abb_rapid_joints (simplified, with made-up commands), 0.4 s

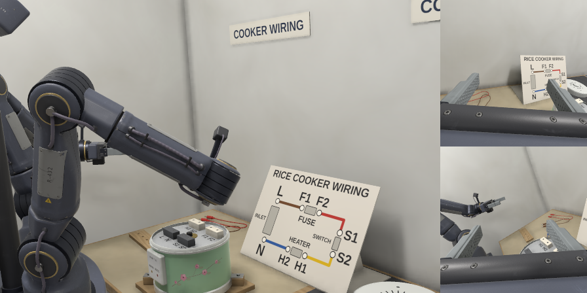R joints 29 8 1 108 62 97 75, 380 -193 384, 13 99 -2, 93 -13 -34, 105. L joints 49 -26 -4 144 92 64 48, 348 291 353, 96 -27 -7, -26 -96 8, 110. Torso joints 507. Base. Camera 17 -1198 606, 40 90 -17, 91 -41 -7
T_ROB_R: MoveAbsJ [29.4,8.2,1.5,108.0,62.0,97.1,75.5], v10, fine, tool0;
T_ROB_R: g_MoveTo 104.5;
T_ROB_L: MoveAbsJ [49.0,-26.2,-3.9,144.5,91.9,63.6,48.0], v10, fine, tool0;
T_ROB_L: g_MoveTo 110.0;
Set_torso [506.9];
Set_base [0.0,0.0,0.0];

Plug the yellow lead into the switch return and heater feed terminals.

T_ROB_R: MoveAbsJ [33.1,10.7,-2.3,119.8,69.7,83.4,56.9], v200, fine, tool0;
T_ROB_R: g_MoveTo 65.3;
Set_base [-0.2,-0.1,0.0];
